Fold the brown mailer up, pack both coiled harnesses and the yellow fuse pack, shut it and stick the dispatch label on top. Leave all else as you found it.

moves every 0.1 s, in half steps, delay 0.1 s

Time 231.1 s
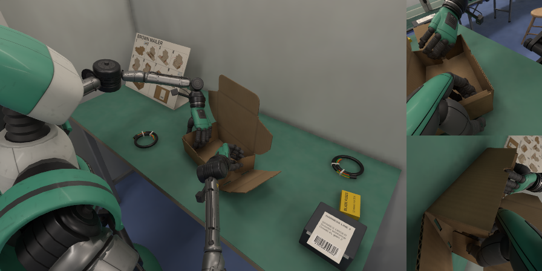C539 R519657399576555533455508589000t516541623i522553625m505551625r488549621l472550609e488640279 L478660433465592483449496586035t515477624i521427625m504426625r487428621l472428609e404598457

Lm500502500r500501500
Lm500502499
Lr500502500
Lm499502499
Lm499502500
L498500500
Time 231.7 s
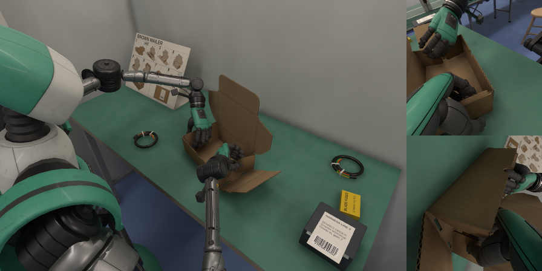C539 R519657399576555533455508589000t516541623i522553625m505551625r488549621l472550609e488640279 L478661433465592483449496586032t515477624i521430626m504429625r488429621l472427609e404598457

Lm500502500r499501500
hold
hold
Lt500496501i500506500m501500500r500505500l500505500
Lt500496500
Lt500496500i500507500r501500500l500505500
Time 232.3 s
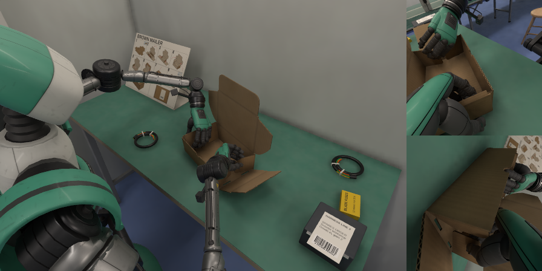C539 R519657399576555533455508589000t516541623i522553625m505551625r488549621l472550609e488640279 L478661433465592483449496586032t515476624i521430626m503430625r487429621l472427609e404598457

Lt500495500i500501500l501505500
Li500500499l501505500
Lt500496500i500500499r500499500l500505500
Lt500495500l500501500
Lt500495500l500499500
